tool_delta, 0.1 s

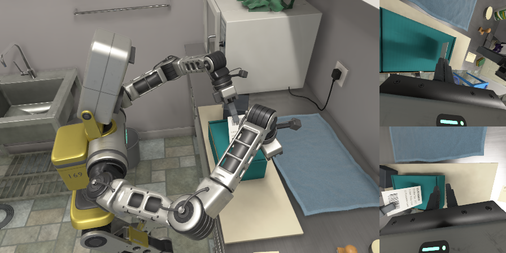R 206 628 577, 25 92 30, 34 21 -92, 16. L 127 616 730, 32 85 -41, 12 -47 -87, 0. Base. Camera 1746, -4 66 75, 100 6 0

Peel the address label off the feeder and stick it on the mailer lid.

R500499500 L498504503499499502501
